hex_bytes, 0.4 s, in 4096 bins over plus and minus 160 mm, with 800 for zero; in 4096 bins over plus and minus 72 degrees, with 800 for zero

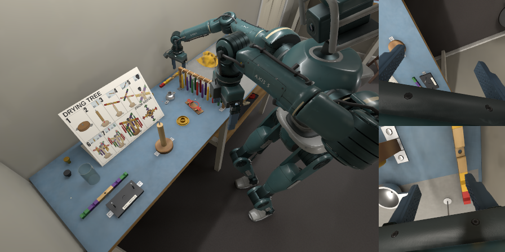R -90 775 1143, 0 100 1, -78 0 62, 70. L 92 453 438, 0 100 0, 27 0 -96, 110. Base. Camera 851, -2 76 65, 100 3 0

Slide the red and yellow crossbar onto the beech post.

81584987E8008008005DF800800800800800800000800800800
